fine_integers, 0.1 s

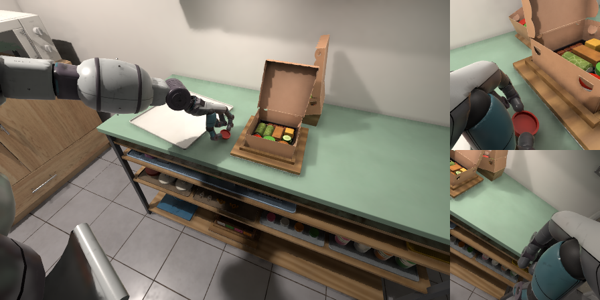R 522 -250 292, 1 0 -100, 93 38 1, 22, tips 21 36 153, 30 80 154, 6 79 154. L 665 491 24, 6 -40 -91, -99 -14 -1, 22, tips 24 -29 134, 25 -86 135, 9 -55 80. Base. Head 44 44. Camera 216 57 539, 52 50 -69, 69 -72 0
52166,-24979,29194,17536,26020,67,2233,2129,3645,15297,3016,7954,15435,629,7882,15427,66465,49125,2351,21397,-18601,4648,2154,2423,-2860,13363,2547,-8621,13543,863,-5487,7980,0,0,0,7668,7669

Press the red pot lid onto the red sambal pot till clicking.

52160,-24984,29199,17535,26020,70,2232,2145,3651,15299,3013,7959,15433,626,7887,15424,66019,49821,2645,21182,-20833,2578,683,2418,-3150,13196,2614,-8142,13415,863,-5495,7961,2,-4,1,7662,7658
